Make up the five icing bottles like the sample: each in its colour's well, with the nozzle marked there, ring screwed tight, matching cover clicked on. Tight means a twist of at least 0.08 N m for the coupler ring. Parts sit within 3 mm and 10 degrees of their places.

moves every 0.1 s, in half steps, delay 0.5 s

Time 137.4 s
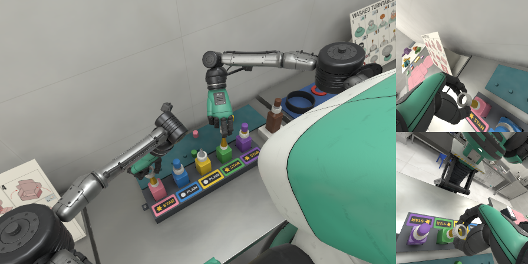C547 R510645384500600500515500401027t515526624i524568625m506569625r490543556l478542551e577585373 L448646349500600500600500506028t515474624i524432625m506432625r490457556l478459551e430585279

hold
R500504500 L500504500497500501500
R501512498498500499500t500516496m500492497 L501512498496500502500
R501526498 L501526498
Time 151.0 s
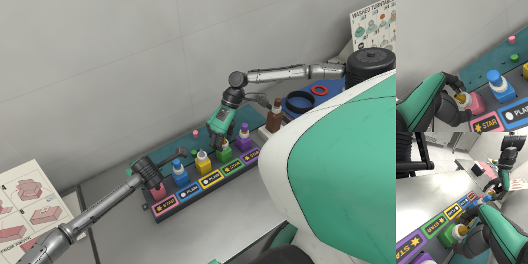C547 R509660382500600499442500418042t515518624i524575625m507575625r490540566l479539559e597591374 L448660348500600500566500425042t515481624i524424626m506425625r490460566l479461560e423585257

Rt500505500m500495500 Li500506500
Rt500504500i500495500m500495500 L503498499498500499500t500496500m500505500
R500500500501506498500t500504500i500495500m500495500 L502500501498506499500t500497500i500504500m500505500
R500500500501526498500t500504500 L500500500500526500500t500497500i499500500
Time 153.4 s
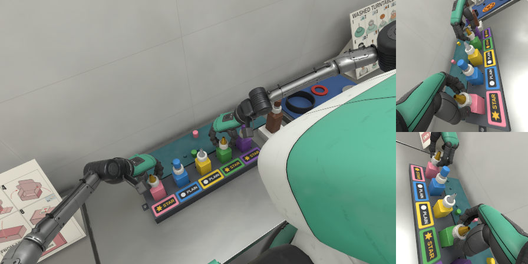C547 R509661381501600499406501534027t515526624i524568625m506568625r490541556l478541551e608574372 L448660348499600500445499416027t516475624i524432625m506432625r490459556l478459551e423585251

R498500499501626498500e388522503 L499500502500626500500
R500500500501628498500 L502500501499626502500e552502610
R499500497501614498500 L502500501499612502500
R499500497499592497500e428528489 L499498502498592503500e544492569
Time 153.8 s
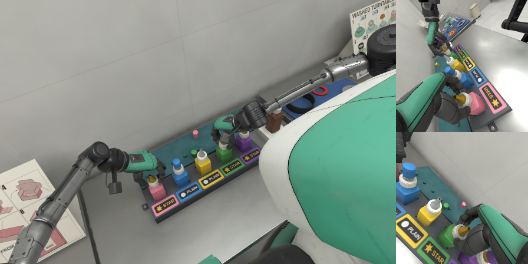C547 R509661381500600499441501581027t515526624i524568625m506568625r490543556l478542551e604578373 L448660348499600500408499462027t515475624i524432625m506432625r490458556l478459551e424591260

R499500497499560497500 L499498502498560503500
Lt501485496i499508498r500499500
hold
hold
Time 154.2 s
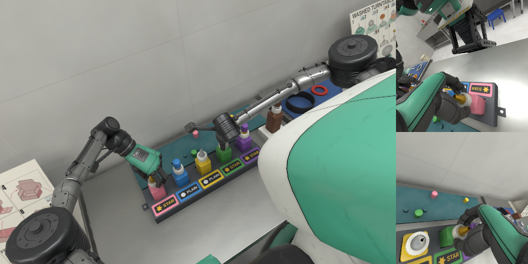C547 R509661382500600500524500597027t515526624i524568625m506568625r490543556l478542551e584582374 L448660349500600501411500546027t515475624i524432625m506432625r490458556l478459551e432593282

hold
hold
L498500499500502500500
hold
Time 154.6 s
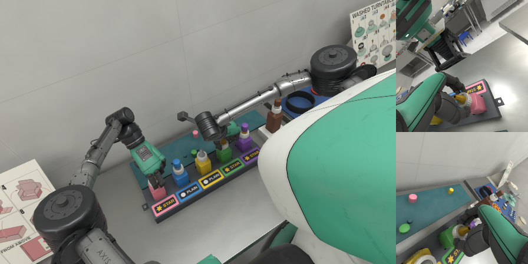C547 R509661382501600500556500583027t515526624i524568625m506568625r490543556l478542551e574587372 L448660349500600500433500574027t515475624i524432625m506432625r490458556l478459551e438593291

L500498500500500500500
hold
hold
Rt501515496 Lt501486496m500507497
Rt501507499i499496500m500496499 Lt500493499i499504499m500503499
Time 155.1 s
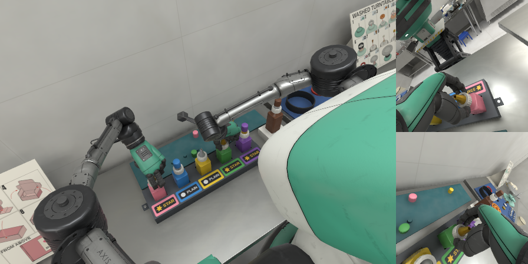C547 R509661381501600500556500583027t515526624i524568625m506568625r490543556l478542551e574587372 L448660349499600500433500574027t515475624i524432625m506432625r490457556l478459551e438593291

R500500500500494500500t500499500i500501500m500500501 L500500500500494500500t500501500i500499500m500500501
R500500500500472500500m500501500 L501500498500472500500m500499500
R501502498499444502500t500499500i500502500m500502500 L499500497500444500500t500501500i500498500m500498500
R501500498499412502500t500498500i500502500m500502499e566472510 L498500499502412501500t500502500i500498500m500498499e459498439
R500498500500390500500t500497500i500503500m500503500 L499500497502388501500t500503500i500497500m500497500
R503498499500378500500t500495500i500505500m500505500r500499502l500500502e599470504 L499498497500376500500t500505500i500494500m500495500r500501504l501502502
R504500498499374502500i500504500r500498506l501498505 L500498496501374498500l501502505e454490386
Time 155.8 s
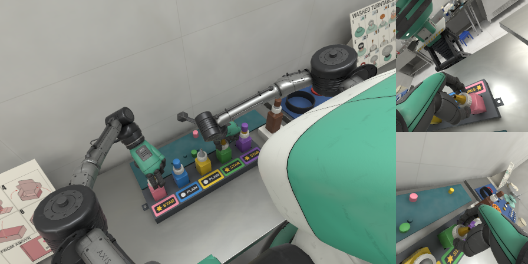C547 R509661381501600500553500585030t515524624i524569625m506569626r490543556l478542551e574586372 L448660349499600500430500572030t515476624i524431625m506431626r490457556l478459551e438593291

R503498499499376502500r500499504l501497505 L501498498503376499500i500497500r500503504l500501504
R503498499499382502500r500497504l501498505e579478487 L501498498503380499500r500501505l500501503
R502498501499404502500r500498504l500500503e543470490 L503500499501402498500r500501505
R501496503501428503500l500500502 L502498501504428498500l500500502e492474449
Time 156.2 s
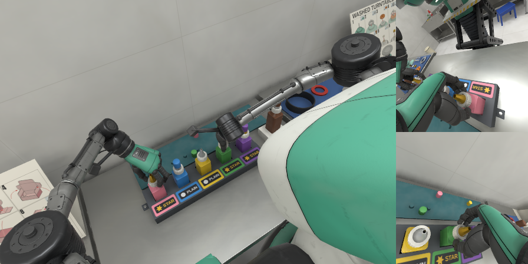C547 R509661381501600499491501600035t515522624i524572625m506572625r490543556l478542551e586582374 L448660349498600500401498515035t515478624i524428626m506428625r490457556l478459551e431593280

R500500504499442502500l500500502 L501502498503444499500l501500502
R500496504499448502500r500501502 L500496500502446501500r500500502
R501500503499448502500e497498501 L502502497500446500500r500500501l501500502
R499498502500448500500e514538503 L501498498500446500500
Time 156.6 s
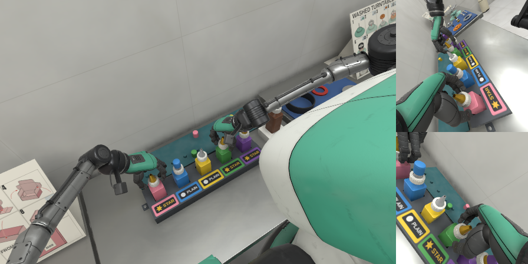C547 R509661381502600499419502559042t515518624i524575625m506575626r490540562l479539557e604577373 L448660348499600499424498436042t515482624i524424626m506424625r490460562l478461556e424590258

R501500503500446500500e520564505 L501498498500446500500e500482496
R502502501500444500500e514570503 L502502501500446500500l500500501
R501498503499444502500 L501496503500446500500
R502500501499436502500 L502500501500436500500
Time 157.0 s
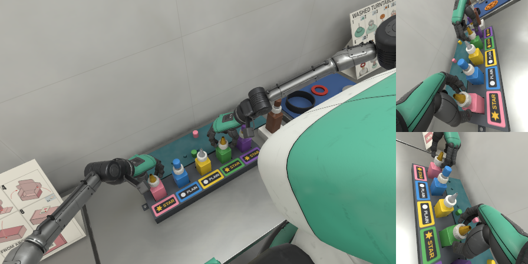C547 R509661381501600499402501522042t515518624i524575625m506575626r490540565l478539559e606571371 L448660348499600500456499410043t515482624i524424626m506424625r490460566l479461558e422586250

R501500498500420500500 L500500500500420500500
R498500499500408500500 L500500500500408500500
R497500501500396500500e413528508 L501500503499394502500e506510570
R497500501500384500500 L501500503499382502500
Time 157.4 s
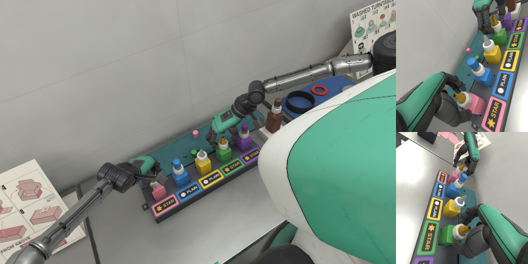C547 R509661382501600500401501484042t515518624i524575625m506575626r490540566l478540559e608581372 L448660348500600500492500400043t515482624i524424626m506424625r490460566l479461559e422582249

R499500502500376500500e374512495 L501500503499376502500e524512611
R497500501500376500500 L500500500499376502500
R498498499501394498500 L500498500499394502500
R498498499502418497500t500502500i500498500m500497500e419496481 L503500499497418501500t500498500i500503500m500502500e531516566
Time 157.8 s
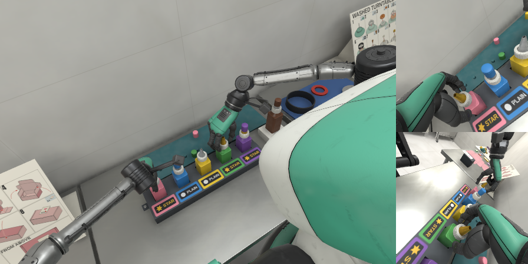C547 R509661381501600499426500433042t515518624i524575625m506575626r490540566l478540559e602590373 L448660348501600500547500412043t515482624i524424626m506424625r490460566l479461560e423585252

R502500501502452497500t500505500i500495500m500494500 L504500498497454501500t500495500i500506500m500505500
R501500503504482498500
Rt500504500i500495500m500494500 L501500498t500496500i500506500m500505500
R500498500503504499500t500504500i500495500 L500500500498504499500t500496500i500505500m500505500
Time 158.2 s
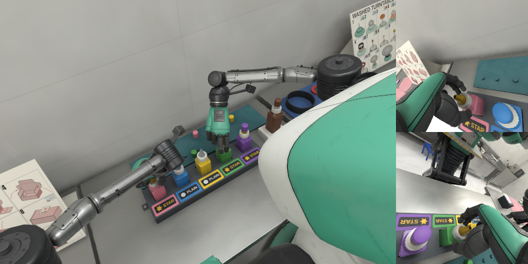C547 R508661382499600498501498400042t515518624i524575625m506575626r490540566l478540559e579593373 L448660349500600501597500478043t515482624i524424626m506424625r490460566l479461560e427588272

R500498500500524500500t500504500m500499499 L500500500498524499500t500496500
R502500501500550500500t500503500i499499500m500497499 L501500498500550500500t500498499i499502499m500501499
R502500501501584498500t501509498i499497499m500494498r500500498l501500498e578498517 L501500498500584500500t501492498i499505498m500503498r500500498l500500499
R503500499501610498500t501514496i499494498m500491497r500500497 L501500498500610500500t501486497i499508498m500506498r500500497l501500497
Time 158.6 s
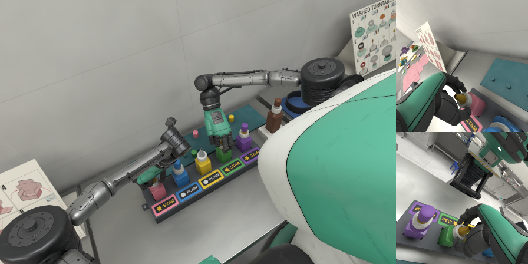C547 R508661382500600499529499404033t515523624i524571625m506570626r490540566l478540559e569593370 L448660349499600501600501506033t515477624i524430626m506429625r490460566l479461560e431590280

R503500499502622501500t502516496i499493498m499490497l501500497e624488513 L499500497500622500500t501484496i499510498m500507498e467478396
R503500499501624503500i499493498r500500497 L499500497501624498500t501484496r500500497l501499497
R503498499501616503500t501515496r500500497l500500498e608476497 L499498497501616498500t501484496i498510498m500507498r500500497l501500497
R503498499499604502500m500491497l500500498 L499500497501604498500l500500498e493484436
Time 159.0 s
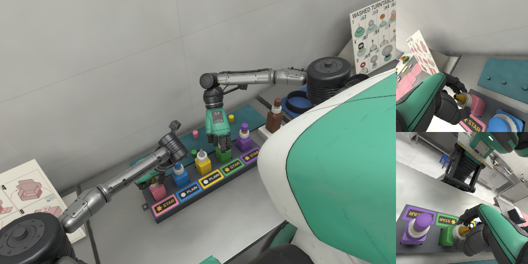C547 R508661382501600499506499400030t515524625i524568626m506569626r490540566l478540559e573593371 L448660349499600500598501482030t515476624i524431626m506432625r490460566l479461560e430589277

R500498500499592502500r500500497l500500498 L499500497501592498500r500500497l500500498
R500498500501578503500e536450493 L498500499501578498500e500476479
R501500498502568501500r500501497l500501498 L498500499501566498500r500499497l500499498
R503498499502562501500 L497500501501562498500
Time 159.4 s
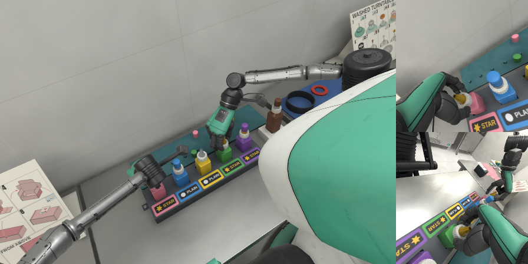C547 R509661382501600500429501429027t516525624i524567625m506568625r490540562l479540556e595591374 L448661348499600499552499415027t515475624i524432625m506433625r490460562l479460556e423585259

R501500498500562500500e509472496 L497500501501560498500
R501500498500562500500r499501499l500501498 L497500501501562498500t501485496r500499498l500499499e500526509
R500500500500564500500 L500498500500562500500
R500498500500564500500 L500498500500564500500
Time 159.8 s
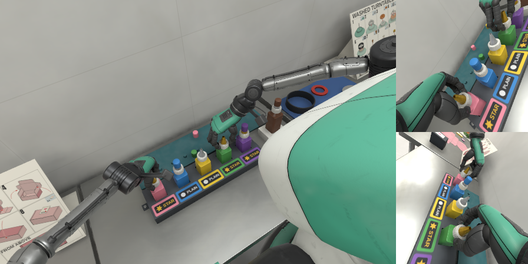C547 R509661381501600499401501483027t515525624i524567625m506568625r490540559l479540554e608584372 L448661348499600499493499400027t515475624i523432626m506433625r490460559l479460554e422582250

R500498500500568500500r500501499 L500498500500568500500m500506498r499498499l500499499
R498500499500586500500 L499500502500586500500
R498500499501604498500e440520512 L499500502500604500500e516520581
R498500499501618498500 L499500502501616498500
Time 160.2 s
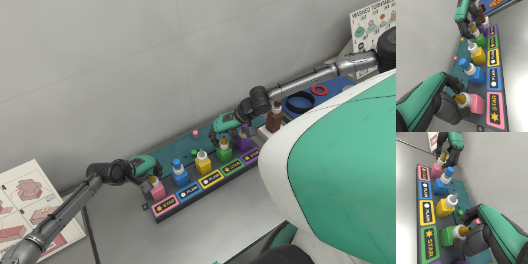C547 R509661381501600499403501526027t515525624i524567625m506568625r490541557l478541552e609577372 L448661348499600500452499412027t515475624i523432626m506433625r490459557l478459552e423583251

R498500499501624498500e396518509 L499500502500622500500e538512611
R498500499501626498500 L500500500499626502500
R498498499501624498500e391528493 L500500500499626502500e556500608
R499498497499606497500 L500500500499608502500
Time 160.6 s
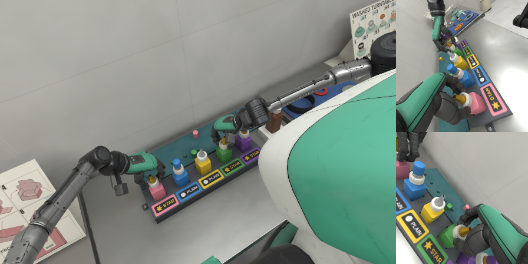C547 R509662381500600499431501572027t515525624i524567625m506568625r490542556l478542551e607581372 L448661348499600500414499449027t515475624i523432626m506433625r490457556l478458551e423588258

R499498497499582497500 L499498502498582503500t500486496i499510497
R502500497499550497500 L498498499498548503500
hold
Rt500513497i499495499m500493498r500501499 L498498499t500484496
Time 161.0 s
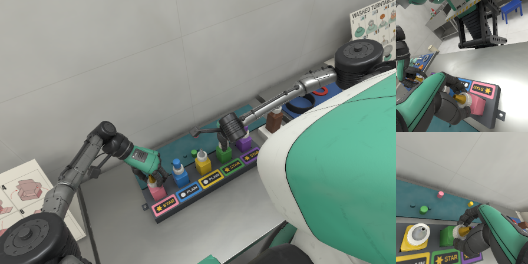C547 R509662382500600499510501600027t515525624i524567625m506568625r490542556l478542551e589586374 L448661349500600501405499532027t515475624i523432626m506433625r490457556l478458551e430591278

Rt500510498i500497499m500494498
hold
R500498500
hold
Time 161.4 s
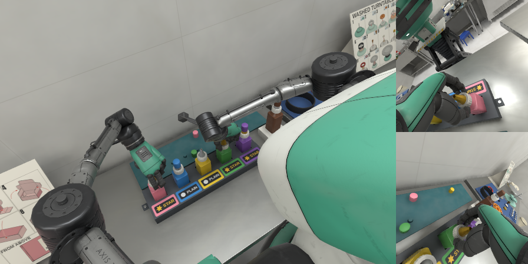C547 R509662382500600500556500583027t515525624i524567625m506568625r490542556l478542551e576591372 L448661349500600500432500574028t514475624i524433625m506433625r490457556l478458551e438592291

R500496500
Lt502484496
hold
L500496500
hold
Rt500506499i500498500m500496499 L500498500t501491498i499505499m500504499
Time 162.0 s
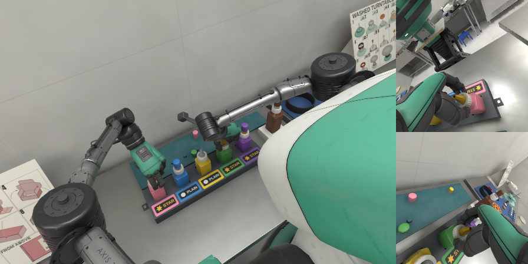C547 R509662381501600500556500583028t515525624i524567625m506568626r490543556l478542551e575591372 L448661349499600500432500574027t514475624i524433625m506433625r490457556l478458551e438591291

R500498500500498500500t500501500i500499500m500499500 Lt500499500i500501500m500501500
R499498497500486500500t500499500i500501500m500501500 L500498500500486500500t500501500i500499500m500499500
R501498498500462500500t500499500i500502500m500502500e522480506 L500498500500462500500t500501500i500499500m500498500
R501498498500432500500t500498500i500503500m500502500 L501500498500432500500t500502500i500498500m500498500e469498457
R501498498500402500500t500498500i500503500m500503500 L499500497502402501500t500502500i500497500m500498500
R503500499499382502500t500495500i500505500m500505500r500499502l500499501e599472508 L499500497502382501500t500505500i500494500m500494500r500501502l500501501e445494402
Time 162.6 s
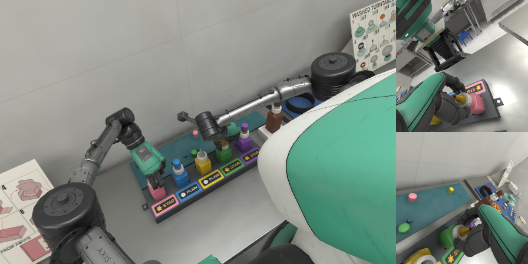C547 R509661382501600500556500583028t515524624i524567625m506568626r490543556l478542551e575591372 L448661349499600500432500574028t514475624i524432625m506433625r490457556l478458551e438591291

R503498499499374502500t500496500r500498506l501498505 L499498497500374500500t501503500r500502506l501502505
R504498498499374502500t500498500m500503499r500499504l500499504e608476493 L501498498501374498500r500501504l500501503
R504500498499376502500r500498504l500499503 L501498498503376499500t501501500r501503504l501502505
R503500499499388502500r500499505l500500502e564472488 L501498498503388499500r501502504l501501504e479474407
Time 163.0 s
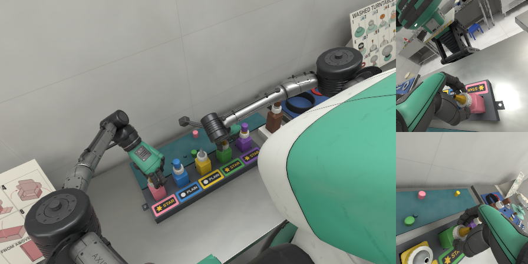C547 R509661382501600500534500594033t515522625i524570625m507570626r490543556l478542551e580588373 L448661349499600500416499555032t514478624i524430626m506430625r490457556l478458551e435591287

R502500501499410502500i499501500 L502498497503410499500
R501498503499430502500l501500502e512468495 L501500498501430498500r500500502e495468460
R501498503499438502500r500500502 L500500500501438498500r500500502l500500502
R500498504499442502500l500500502 L500500500500440500500
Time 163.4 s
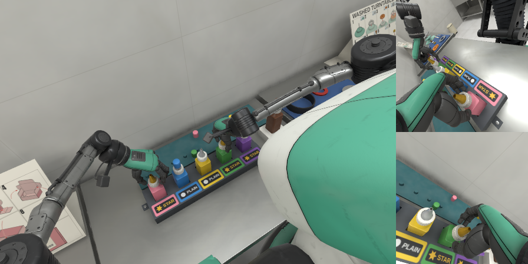C547 R509661381501600499451502587041t515518625i524574625m507575626r490541560l478540555e600583374 L448661349498600499404498473041t514481624i524425626m506425625r490459560l478460554e426590267

R498498503499442502500l500500502e506522501 L504500498500442500500r499499501
R499500502499442502500e511554501 L503498499502442501500r499499501e498498487
R502500501499442502500e511570501 L503498499500442500500
R502500501499440502500e500568500 L500498500500440500500
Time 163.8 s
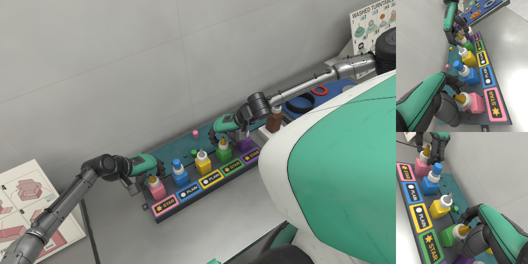C547 R509662381502600499408502539042t515518625i524575625m507576625r490540565l478540557e609577372 L448661348499600499441499419042t515482624i524424626m506424626r491461564l479461558e423585253

R500500500500430500500e481570501 L500498500499430502500
R500500500500416500500 L499500502502416501500
R500502500500406500500 L501500503502406501500
R499500502500392500500 L501500503500392500500
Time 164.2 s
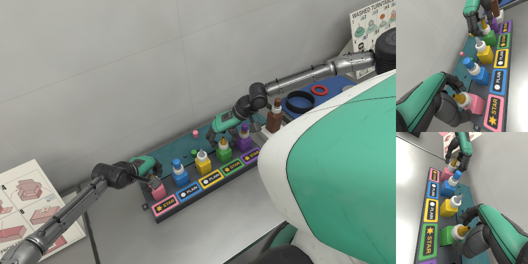C547 R509661381501600499400501498042t515518625i523575625m507576625r490540566l478540559e609580372 L448661348500600500478500402042t515482624i524424626m506424626r490460566l479461560e423581250

R497500501500380500500e385512503 L501500503499380502500
R497500501500374500500 L499500502499374502500e529516611
R497498501500380500500e373488488 L500500500499380502500
R497496501501400498500 L503498499497398501500
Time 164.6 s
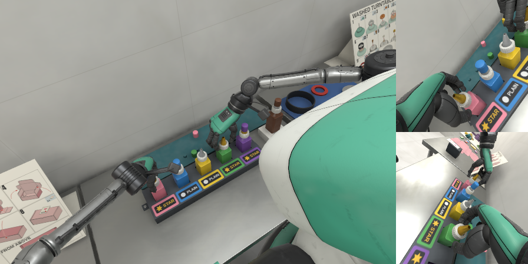C547 R509661381501600499413501451042t515518625i523575625m507576625r490540566l478540559e606593372 L448661348500600499527500404042t515482624i524424626m506424626r490460566l479461560e423583251

R500496500504424498500t500504500i500498500m500497500 L503500499497424501500t500497501i500504500m500504500
R502500501504460498500t500505500i500496500m500496500 L503500499497460501500t500496501i500506500m500505500
Rt500505500m500496500 Lt500495500i500506500m500505500
Rt500505500i500496500m500496500 Lt500494500i500506500m500505500
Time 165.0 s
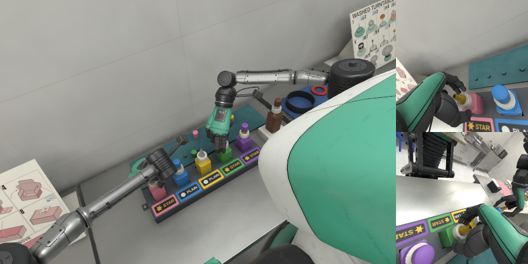C547 R509661382500600499475499403042t515518625i523575625m507576625r490540566l478540559e585597373 L448661349500600501588500452042t515482624i524424626m506424626r490460566l479461560e426587268

R500498500503506499500t500504500i500496500m500496500 L501500498498508499500t500497499i500502499m500501499
R500498500501528498500t500503500i500496500m500495500 L501500498498530499500t501492498i499504499m500503499r500500499l500500498
R502500501500556500500t500502499i500501500m500499500e548498513 L499500497500556500500t501486496i499506498m500506497r500500497l501500497e481480461
R502502501500590500500t501509498i500498500m500498499r500501499l500500499 L498500499500588500500t501483496i499508498m500508498
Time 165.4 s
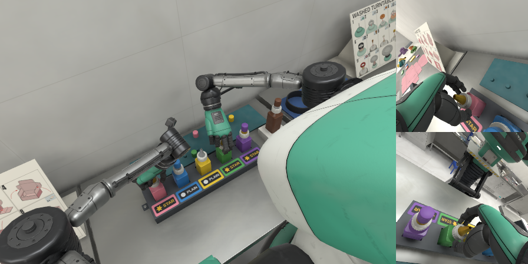C547 R509661382500600499529499404037t515521625i523574625m507573625r490540566l478540559e570596370 L448660349499600501600501505037t515480625i524428626m506427626r490460566l479461560e431590280

R503500499502614501500t501515496i499495499m499495498r500500497l500500497 L501498498500612500500t501485496i499508498r500500497l501499497
R503500499500624500500t502517495i499492498m499492497l501500497e628494511 L501500498500624500500i499509498r500500497e468482392
R503498499500624500500r500500497 L499498497501624498500t500485496l500500498
R500498500499614502500i499491498m500491497r500500497l501501498 L499498497501612498500r500500497l500500498
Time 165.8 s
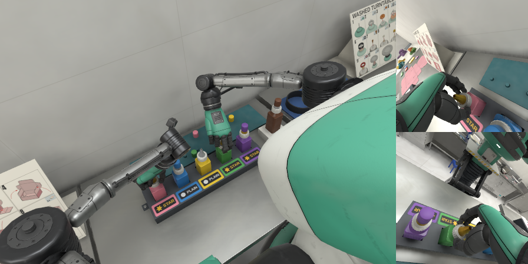C547 R508661382501600499522499402030t515524625i524570625m507570625r490540566l478540559e571596370 L448661349500600500600500498030t515476624i524431625m506430625r490460566l478461560e430590279

R501498498501602503500t501515496r500500497l500500498e583468492 L499500497501602498500l500500498e494480441
R499498497501588503500r500500497l500500498e554440494 L498500499501590498500
R501498498501574503500t501516496m500492498r500500497l500500498e527424497 L498498499502576497500t501485496r500499497l500499498
R500498500502564501500e504426498 L498498499502564497500
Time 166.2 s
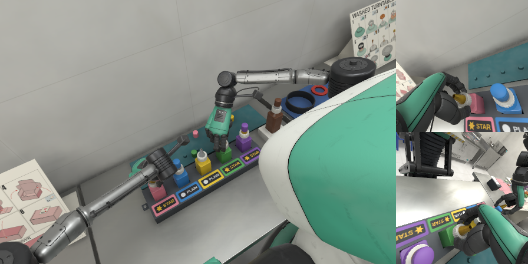C547 R509661382501600500452501412028t515527624i524570625m506570625r490540564l479540557e591595373 L448661349499600499574500432027t516474624i524432625m506431625r490460562l479460556e424586263

R500498500500560500500r500501498l500501498 L497498501501560498500
R501498498500560500500e498460496 L497498501500558500500r500499499l500499499
R501500498500560500500 L499500502500560500500e500534509
R501500498500560500500r499501499l500501499 L500498500500560500500e500550504
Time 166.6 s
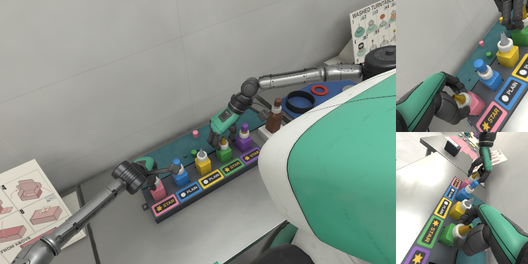C547 R509662382501600499405501467027t515527624i524569625m506569625r490540560l479540554e607588372 L448661348499600499509499400027t515474624i524432625m506431625r490460559l478460554e423582251

R500498500500562500500 L500498500501560498500r500498499e502550513
R500500500500566500500 L499498502501564498500
R499500502500584500500r500501499 L499500502500584500500
R499498502500606500500e443526511 L499500502500606500500
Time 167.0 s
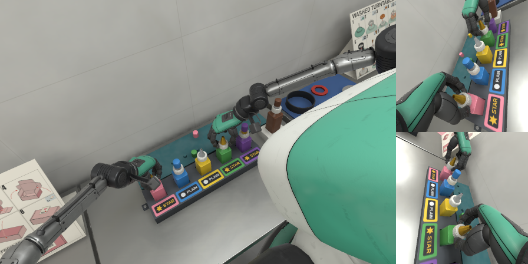C547 R509662382501600499401501511027t515527624i524569625m506569625r490541558l478541552e608576372 L448661348499600499466499406027t515474624i524432625m506431625r490459557l478459552e423581251

R497500501503620499500 L499500502500620500500
R497500501503624499500e394520508 L499498502500624500500
R498500499501626498500 L500500500500626500500e548504613
R500500500501624498500 L500500500499626502500e555490610
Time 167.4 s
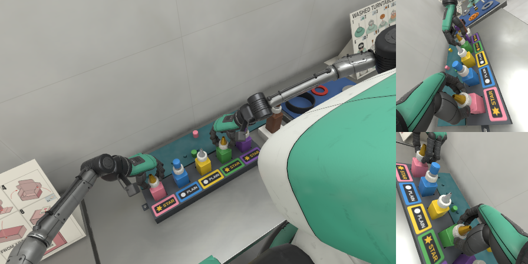C547 R509662381501600499414502552027t515527624i524569625m506569625r490541557l478542551e608578372 L448661348499600500430499429027t515474624i524432625m506431625r490457556l478458551e423590254

R500500500499608497500t506516496r500501499 L499498502499608502500t495485496
R500500500499584497500t509516496i499494498 L501498503498584503500t491486496
R500500500499550497500t512515496m500493497 L501500503498550503500t490487496i499504499m500508497
R501500498t512514497 Lm500510497
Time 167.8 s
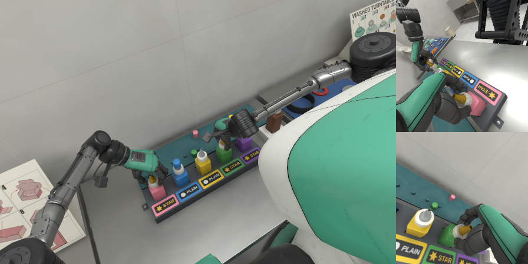C547 R509662382500600499476501597027t513527624i524569625m506569625r490542556l478542551e594583374 L448661349500600500400500499027t518474624i524432625m506432625r490457556l478458551e428594272

Rm500494498
R500500500499502502500t511516496i498492498m499493498 L503500502501502503500t490489497
R499500502t511517496 Lt490490497i500501500
Li501500500m501508497
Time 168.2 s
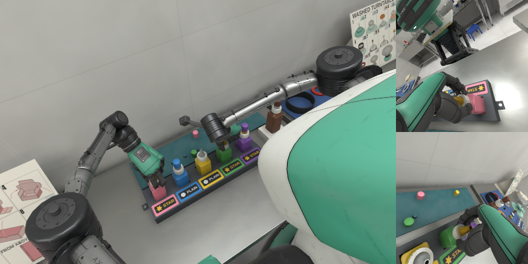C547 R509662382500600500548500588026t509527624i524568625m506569625r490543556l478542551e577589373 L448661348501600500426500567022t521471623i523437624m506431625r490457556l478458551e437593289

Rt509513497i498493499m500496499 Lt491492498i501499501m501506498
R498500503498498499500t503505499i499497499m500499499 Lt491493498i501498501m500505498
R498500503498496499500t500499500i500500499m500501500 Lt491494498i499501500m500505498
R499500502500482500500t500498500i500501500m500501500 Lt492495499i499501500m500504499
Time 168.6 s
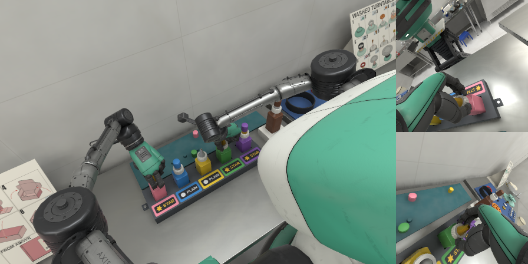C547 R509662381501600500556499583026t512527624i524569625m506567624r490543556l478542551e575590372 L448661348500600500432500574021t520471623i523438624m506432625r490457556l478458551e438593291

R499500502499464502500t501498500i500502500m500502500e522482506 Lt492496499i499500500
R502500501499432502500t501498500i500502500m500503500
R503500499500408500500t501494500i500505500m500506500r500500501l500500501 Lt493497499i500499500m500504499r500500501
R504500498500414500500t502494500m501506500r500498504l501498503e569476507 Lt494497499m500503499r500501502l501501501
R503498499500438500500t504503501i500499501m501499501r500497510l501497508
